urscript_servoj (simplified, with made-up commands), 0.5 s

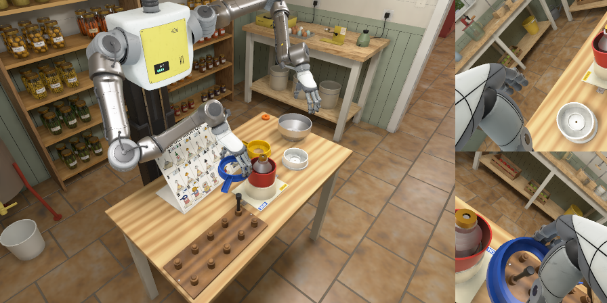R joints 39 30 -66 120 11 -95 79, 546 -46 211, 0 0 -100, 100 2 0, 104, tips 8 -15 130, 25 114 134, 7 115 134, -11 112 131. L joints 63 95 -97 123 47 -21 46, 544 411 281, 0 -1 -100, -91 42 0, 104, tips 7 22 127, 25 -124 127, 7 -125 128, -12 -125 124. Torso joints 873. Base. Camera 1123 -688 971, -54 56 -63, 72 69 -1
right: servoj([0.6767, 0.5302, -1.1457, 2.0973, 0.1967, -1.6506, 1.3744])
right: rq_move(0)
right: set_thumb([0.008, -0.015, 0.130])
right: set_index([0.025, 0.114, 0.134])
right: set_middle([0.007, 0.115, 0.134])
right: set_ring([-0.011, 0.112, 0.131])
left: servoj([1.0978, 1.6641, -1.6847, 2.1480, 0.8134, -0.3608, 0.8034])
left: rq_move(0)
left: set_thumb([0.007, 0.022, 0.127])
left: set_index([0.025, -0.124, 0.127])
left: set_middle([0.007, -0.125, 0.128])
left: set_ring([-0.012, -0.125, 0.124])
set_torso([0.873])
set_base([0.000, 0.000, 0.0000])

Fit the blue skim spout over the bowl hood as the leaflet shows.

right: servoj([0.8695, 0.2044, -1.1713, 1.8168, 0.2298, -1.8765, 1.6077])
right: rq_move(13)
right: set_thumb([0.004, -0.005, 0.131])
right: set_index([0.024, 0.103, 0.137])
right: set_middle([0.007, 0.108, 0.135])
right: set_ring([-0.010, 0.106, 0.132])
left: servoj([1.0961, 1.6636, -1.6833, 2.1491, 0.8094, -0.3615, 0.8072])
set_base([0.000, 0.000, 0.0003])
